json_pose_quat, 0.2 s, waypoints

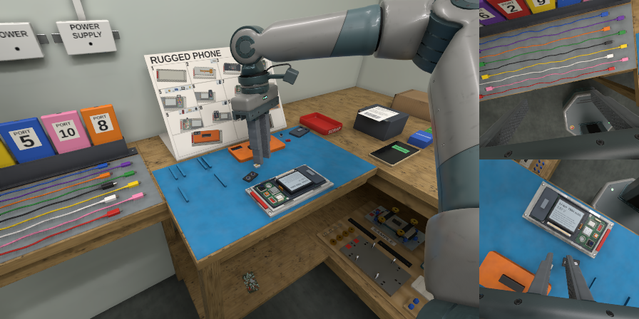R 546 -327 56, -16 -7 -98, -44 90 1, 26. L 554 249 227, 0 0 -100, 0 -100 0, 128. Base. Head -28 34. Camera 133 -42 384, 73 -39 -56, -47 -88 0
{"right": {"position": [0.546, -0.327, 0.056], "rotation": [0.086, 0.223, -0.971, 0.017], "gripper": 0.026}, "left": {"position": [0.554, 0.249, 0.227], "rotation": [0.001, -1.000, -0.001, 0.001], "gripper": 0.128}, "base": [0.000, 0.000, 0.000], "head": [-0.488, 0.594]}

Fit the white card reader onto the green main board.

{"right": {"position": [0.569, -0.333, 0.047], "rotation": [0.108, 0.079, -0.991, 0.007]}, "left": {"position": [0.554, 0.249, 0.226]}}
